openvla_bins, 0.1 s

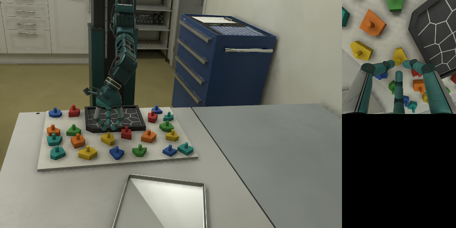R -236 43 1179, -10 88 47, 74 -25 62, 21, tips 0 -20 152, 16 9 152, -16 9 152. Base. Camera 691, 10 -88 -46

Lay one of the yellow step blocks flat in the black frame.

128 130 129 128 127 128 38 128 128 128 128 128 128 128 128 128 128 128 128
